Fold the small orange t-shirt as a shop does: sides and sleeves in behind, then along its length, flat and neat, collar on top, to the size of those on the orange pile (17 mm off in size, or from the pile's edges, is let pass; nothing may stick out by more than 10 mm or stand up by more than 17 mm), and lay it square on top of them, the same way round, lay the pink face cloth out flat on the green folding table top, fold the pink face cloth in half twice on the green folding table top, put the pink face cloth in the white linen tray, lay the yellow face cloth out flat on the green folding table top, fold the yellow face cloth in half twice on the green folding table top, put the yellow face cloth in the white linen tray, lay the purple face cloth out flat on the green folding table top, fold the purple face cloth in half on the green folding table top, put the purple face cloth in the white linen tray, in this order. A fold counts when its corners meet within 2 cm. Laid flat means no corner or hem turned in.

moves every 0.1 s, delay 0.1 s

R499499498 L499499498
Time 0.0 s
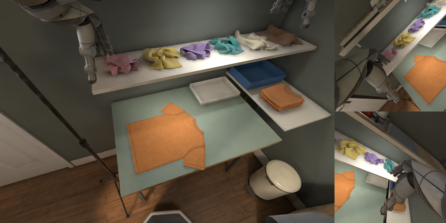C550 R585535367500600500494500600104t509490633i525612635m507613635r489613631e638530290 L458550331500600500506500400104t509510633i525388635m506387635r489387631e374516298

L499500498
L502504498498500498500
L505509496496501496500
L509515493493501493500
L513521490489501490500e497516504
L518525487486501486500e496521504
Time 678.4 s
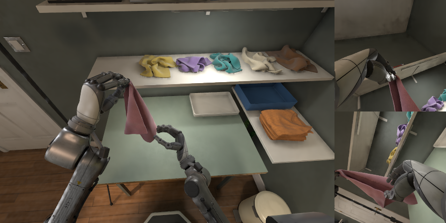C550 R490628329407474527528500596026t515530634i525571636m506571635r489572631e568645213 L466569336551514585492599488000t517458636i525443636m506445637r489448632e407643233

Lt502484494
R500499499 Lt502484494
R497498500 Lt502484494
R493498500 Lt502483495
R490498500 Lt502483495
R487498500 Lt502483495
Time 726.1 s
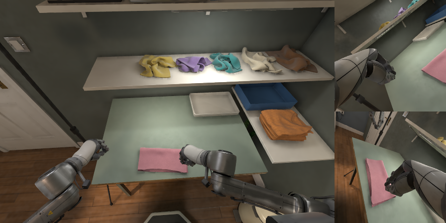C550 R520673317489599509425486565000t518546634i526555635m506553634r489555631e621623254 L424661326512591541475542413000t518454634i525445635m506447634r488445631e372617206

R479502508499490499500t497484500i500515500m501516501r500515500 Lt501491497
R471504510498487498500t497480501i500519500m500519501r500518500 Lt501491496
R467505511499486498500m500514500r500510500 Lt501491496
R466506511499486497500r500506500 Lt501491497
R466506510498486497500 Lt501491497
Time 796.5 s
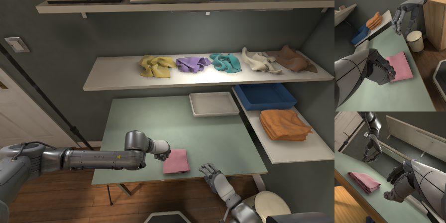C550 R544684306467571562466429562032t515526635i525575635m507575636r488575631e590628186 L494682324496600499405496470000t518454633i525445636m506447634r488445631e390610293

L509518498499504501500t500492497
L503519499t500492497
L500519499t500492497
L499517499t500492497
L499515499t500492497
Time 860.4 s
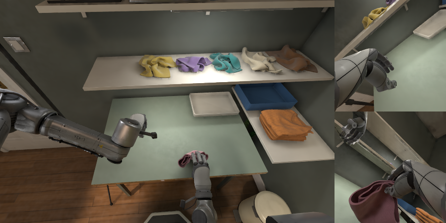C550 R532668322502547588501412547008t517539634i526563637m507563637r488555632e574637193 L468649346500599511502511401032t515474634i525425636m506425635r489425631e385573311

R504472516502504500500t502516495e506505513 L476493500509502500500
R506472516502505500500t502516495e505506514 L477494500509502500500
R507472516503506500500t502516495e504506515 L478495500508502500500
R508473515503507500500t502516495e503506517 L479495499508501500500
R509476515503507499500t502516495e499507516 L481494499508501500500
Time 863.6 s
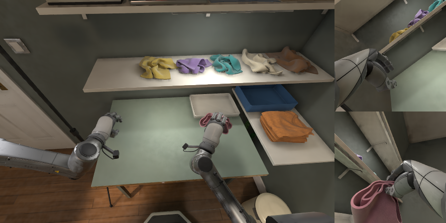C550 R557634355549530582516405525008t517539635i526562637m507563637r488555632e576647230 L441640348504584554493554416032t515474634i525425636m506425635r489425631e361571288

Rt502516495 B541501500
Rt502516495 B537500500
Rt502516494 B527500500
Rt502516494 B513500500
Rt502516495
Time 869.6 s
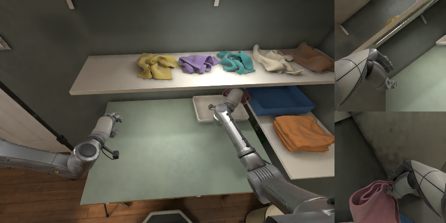C550 R604641413562532572521405524008t517539635i526562637m507563637r488554632e584634282 L441641346504585553493553416032t515474634i525425636m506425635r489425631e361571286

R510500513499501501500t502517494
R509500510t502517494
R506501506t502517494
R504502503499500501500t502517494
R502510501t502518494
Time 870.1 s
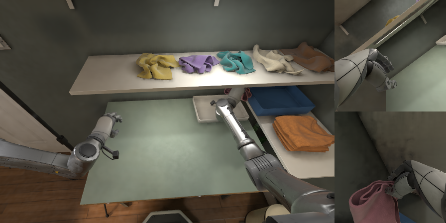C550 R609642419562533571522406525008t517539635i526562637m507563637r488553632e583630289 L441641346504585553493553416032t515474634i525425636m506425635r489425631e361571286

R500519499499501501500t502518494
R499524498498501502500t502518494
R499524498498500502500t502518494
R496522494498500502500t502518494
R492518489497500503500t502518494
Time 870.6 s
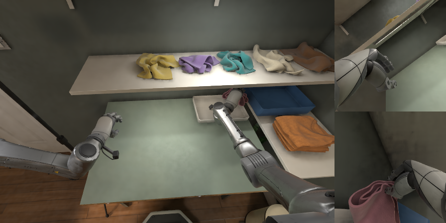C550 R609654419561537570525407528008t517539635i526562637m507563637r488553632e580629292 L441641346504585553493553416032t515474634i525425636m506425635r489425631e361571286

R488515485497500503500t502518494
R486514483497500503500t502518494e497508488
R487515483497500503500t502518494
R489516486496500503500t502518495
R490517487496500504500t502518495
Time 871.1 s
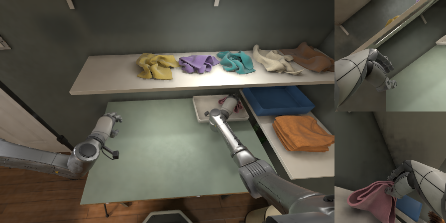C550 R602663412559544568529410533008t516538635i526562637m507562637r488553631e578634286 L441641346504585553493553416032t515474634i525425636m506425635r489425631e361571286

R490517487496500504500t502518494
R490518487496500504500t502518494i498488496
R490516488496500504500t502519494
R491516488497500503500t502519494
R492515489497500502500t502519494
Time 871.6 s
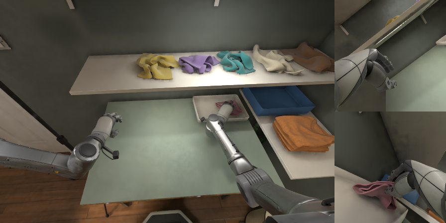C550 R596674405555554563536416540008t516538635i526561637m507562637r488553631e575638280 L441641346504585553493553416032t515474634i525425636m506425635r489425631e361571286

R494512492498500502500t502519494
R497509494498500502500t502519494
R499505496t502519494
Rt502519494
Rt502519494
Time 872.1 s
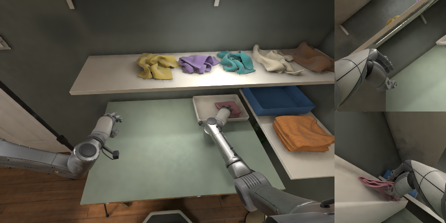C550 R593680402554557562538418543008t516538635i526561637m507562637r488553631e573639277 L441641346504585553493553416032t515474634i525425636m506425635r489425631e361571286

R500499499t502519494
Rt502519494m500492497
R501498500t502515495i498492497m500495497r500503500
R502496501t500503497i498502498m500503498r500512501
R503494502t499492499i499513500m500511499r500516500
R502493502t498489499i499513499m500511499r500518500
R499494500t498488500i499511499m499510500
R496495498t499494500i500504499m500504500
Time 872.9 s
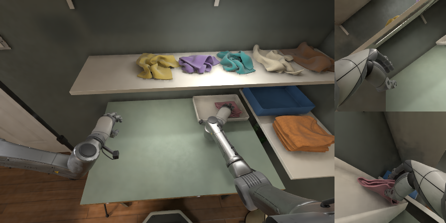C550 R594678403554557562538418543024t515531634i525572636m507572635r488569632e574639277 L441641346504585553493553416032t515474634i525425636m506425635r489425631e361571286

R493497496t500499500m500501500
R491498496i500499500m500499500
R489497495e499499501
R489497495e502499501
R489498495e501500502
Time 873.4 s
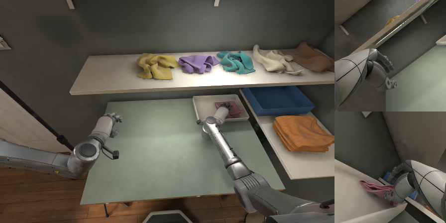C550 R590677401554557562538418543033t515526634i525575635m506575635r488575632e573640276 L441641346504585553493553416032t515474634i525425636m506425635r489425631e361571286

R488498494e500500502
R487497494e498500500
R488496494
R488492495
R490488495e500500499
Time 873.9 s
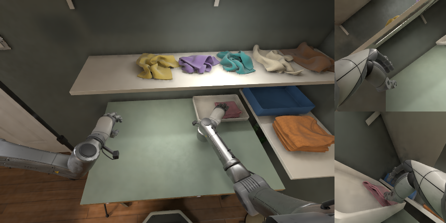C550 R583675399554557562538418543033t515526634i525575635m506575635r488575632e572640274 L441641346504585553493553416032t515474634i525425636m506425635r489425631e361571286

R492485496e504500500
R494484497e503500499
R496488497e501500500
hold
hold
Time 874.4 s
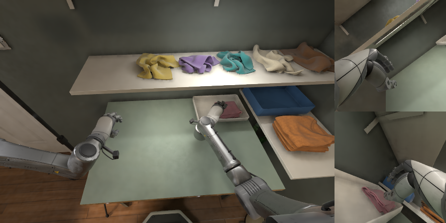C550 R578669397554558561538418543033t515526634i525575635m506575635r488575632e574641273 L441641346504585553493553416032t515474634i525425636m506425635r489425631e361571286

hold
hold
hold
R502499500
hold
R501499499
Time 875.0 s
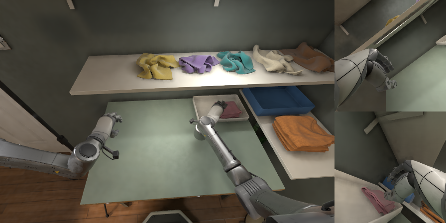C550 R579668397554557562538418543033t515526634i525575635m506575635r488575632e574641273 L441641346504585553493553416032t515474634i525425636m506425635r489425631e361571286

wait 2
Rt500501500i500502501
Rt502514500i501517501m500508502r500503500
Rt506536495i503543495m500530505r500513502
Rt511559481i503559482m499562495r497546497
Rt513563467i503556472m498573477r495562486
Rt510542472i501531480m498554472r493560473
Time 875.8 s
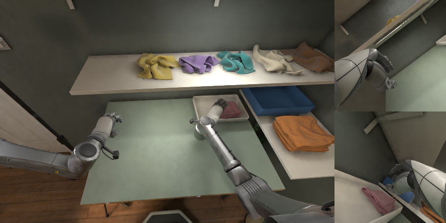C550 R579668397554557562538418543037t521561629i527618630m506610640r488595634e574641273 L441641346504585553493553416032t515474634i525425636m506425635r489425631e361571286

Rt505519484i500511491m499526480
Rt501502498i500506495m500503497r498509492
Rt499494504i495489510m500485512r500494505
Rt497481501i490455527m499436523r502464520
Rt495464491i491419528m501398492r505414508
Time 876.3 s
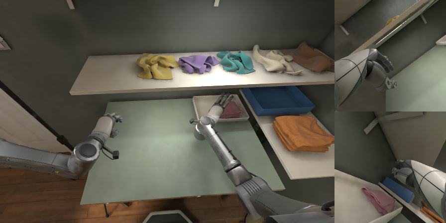C550 R579668397554557562538418543037t529600605i527650611m505657618r481650612e574641273 L441641346504585553493553416032t515474634i525425636m506425635r489425631e361571286

Rt494455483i496420512m502410454r507403464
Rt496464484i500451500r506437443
Rt499485487i501475496m501490475r503481457
Rt500496496m501498492
Rt500498498i500494498m500500495r500500496
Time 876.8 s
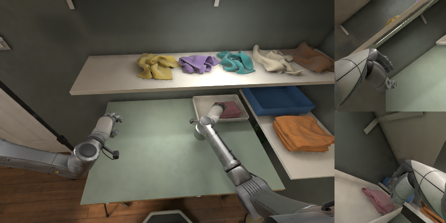C550 R579668397554557562538418543000t523550588i519557636m506547586r489544576e574641273 L441641346504585553493553416032t515474634i525425636m506425635r489425631e361571286

R502499499500500501500t500498499m500500496
R505499498497501503500
R508499497494501505500
R511500497492501507500
R514502496491501509500
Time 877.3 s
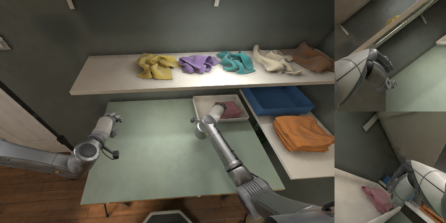C550 R580669397552562558541422547000t522548587i519551634m506547581r489544572e575641272 L441641346504585553493553416032t515474634i525425636m506425635r489425631e361571286

R514503496490501509500
R513503496491501509500
R512504497492501509500
R512506497492501508500
R512508497492501507500
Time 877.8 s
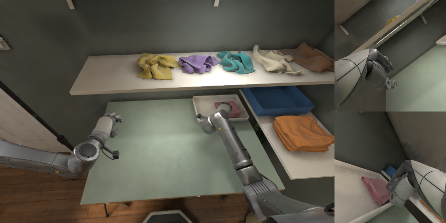C550 R586672395541579545554439557000t522548587i519551634m506547580r489544572e580640271 L441641346504585553493553416032t515474634i525425636m506425635r489425631e361571286

R511511497493501506500
R511513498493501506500
R510514498494501506500
R507511498496501504500
R504507498498500502500
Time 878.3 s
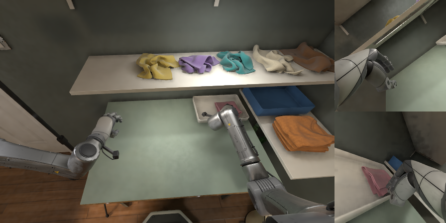C550 R592679393532589533562454563000t522548587i519551634m506547580r489544572e583638273 L441641346504585553493553416032t515474634i525425636m506425635r489425631e361571286

hold
hold
hold
hold
R502502501
R503505503
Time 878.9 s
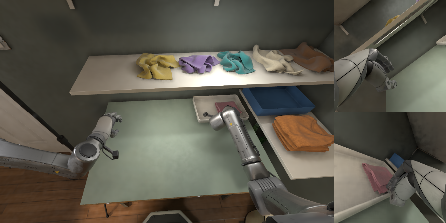C550 R593681393531590532563456564000t522548587i519551634m506547580r489544572e584638273 L441641346504585553493553416032t515474634i525425636m506425635r489425631e361571286

R502506503
R501505501
R500505499
R500505498
R500505498
